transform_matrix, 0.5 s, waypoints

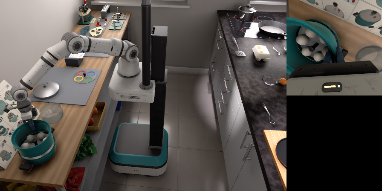R 515 534 115, -7 13 -99, 43 -89 -15, 13. Base. Camera -191 1341 1106, 9 -75 -66, -99 -11 -1
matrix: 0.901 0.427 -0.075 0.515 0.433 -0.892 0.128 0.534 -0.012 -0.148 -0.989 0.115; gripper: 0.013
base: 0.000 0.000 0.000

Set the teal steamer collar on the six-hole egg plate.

matrix: 0.901 0.428 -0.076 0.515 0.434 -0.891 0.133 0.534 -0.011 -0.153 -0.988 0.095; gripper: 0.000
